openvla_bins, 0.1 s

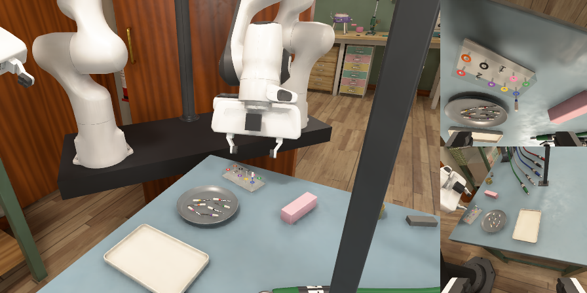R -335 -83 445, 81 56 16, -28 60 -75, 80. L 76 9 669, -8 99 8, 97 10 -23, 76. Camera 404, -1 -89 -45

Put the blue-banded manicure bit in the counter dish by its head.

128 128 128 128 128 128 255 128 138 129 128 128 128 115
